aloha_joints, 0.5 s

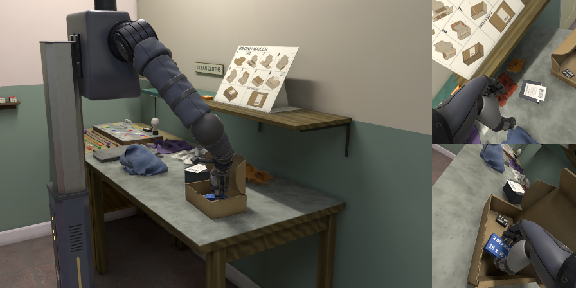R joints 27 38 -72 87 60 -31 -28, 407 -103 64, 0 0 -100, 39 92 0, 38, tips 15 16 124, 21 70 125, 4 69 125, -12 68 122, -27 67 109. L joints 48 72 -54 124 60 -69 34, 458 289 369, -14 6 -99, -95 26 15, 61, tips 15 -8 124, 21 -85 125, 4 -85 126, -12 -86 121, -27 -88 109. Torso joints 899. Base. Camera -382 -1458 651, 49 84 -24, 86 -50 0
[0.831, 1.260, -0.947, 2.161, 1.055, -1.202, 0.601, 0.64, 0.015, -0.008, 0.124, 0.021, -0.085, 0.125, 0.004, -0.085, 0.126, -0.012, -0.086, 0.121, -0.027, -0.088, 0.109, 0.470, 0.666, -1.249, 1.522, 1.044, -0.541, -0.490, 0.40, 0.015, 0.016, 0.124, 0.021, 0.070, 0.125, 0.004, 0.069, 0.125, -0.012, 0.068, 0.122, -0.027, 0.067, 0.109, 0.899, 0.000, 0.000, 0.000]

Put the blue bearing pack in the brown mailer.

[0.813, 1.465, -0.854, 1.900, 1.294, -0.985, 0.329, 0.64, 0.015, -0.009, 0.124, 0.021, -0.085, 0.126, 0.004, -0.085, 0.126, -0.012, -0.086, 0.121, -0.027, -0.088, 0.109, 0.466, 0.588, -1.286, 1.333, 1.176, -0.447, -0.665, 0.24, 0.015, 0.031, 0.122, 0.021, 0.063, 0.123, 0.004, 0.065, 0.124, -0.012, 0.067, 0.121, -0.027, 0.067, 0.109, 0.900, 0.000, 0.000, 0.000]
